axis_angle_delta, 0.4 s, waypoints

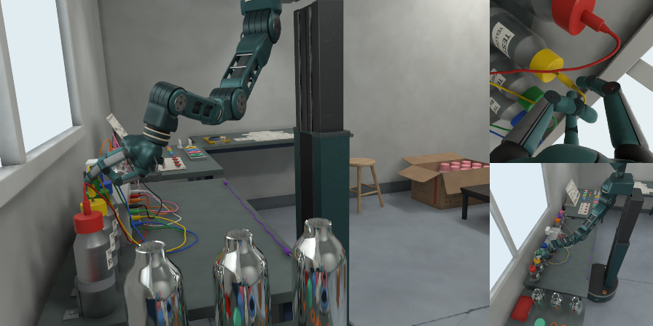R 601 384 252, 89 -1 -46, 46 0 89, 27, tips 0 29 107, 15 9 152, -16 9 152. Base. Camera 497 1277 447, -25 -95 -20, -96 26 -5

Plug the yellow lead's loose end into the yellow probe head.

position: 0.0 0.0 0.0; rotation: 0.59 -0.41 -0.70 0.7; gripper: 0.3; thumb: 0.0 -0.1 -0.1; index: -1.4 -0.8 -0.4; middle: 1.4 -0.8 -0.4
base: 0.0 0.0 0.0
